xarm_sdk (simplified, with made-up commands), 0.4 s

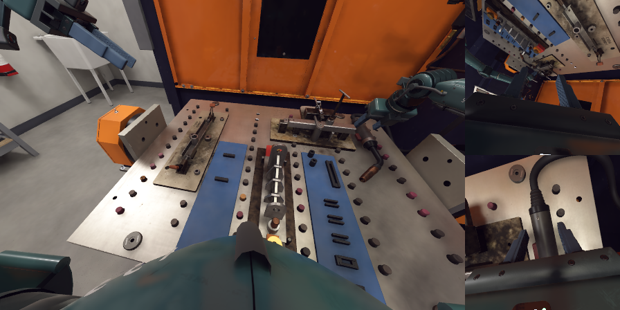R 642 -451 51, 46 -4 -89, -12 -99 -1, 54. L 433 248 300, 10 -71 -70, 92 34 -22, 52. Base. Head 5 45. Camera 110 7 383, 70 6 -71, 9 -100 0
right.set_servo_cartesian([642.1, -450.8, 51.2, -179.1, -27.7, -7.2])
right.set_gripper_position(413)
left.set_servo_cartesian([432.6, 247.9, 300.1, -162.8, 43.0, 122.2])
left.set_gripper_position(401)
base.move(0.0, 0.0, 0.0)
head.move(5.1, 45.1)

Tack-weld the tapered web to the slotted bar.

right.set_servo_cartesian([646.1, -450.5, 21.0, -179.1, -27.8, -7.2])
left.set_servo_cartesian([432.5, 247.9, 300.2, -162.8, 43.0, 122.2])
base.move(0.0, 0.1, 0.0)
